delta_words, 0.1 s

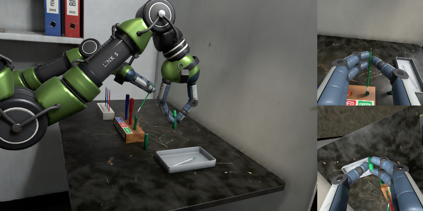R 60 202 597, 0 100 0, -99 0 -12, 0, tips 0 -9 146, 12 10 147, -12 5 145. L -10 207 899, 80 49 35, 40 0 -92, 0, tips 0 9 145, 12 -9 146, -12 -8 146. Base. Camera 1161, 3 29 96, 100 -9 0

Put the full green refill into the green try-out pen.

R right 0t500503498i500495498m500500500 L right 4 down 4 away 1 tipaway 0 open 1t500497499i500503499m500503498 B500500500
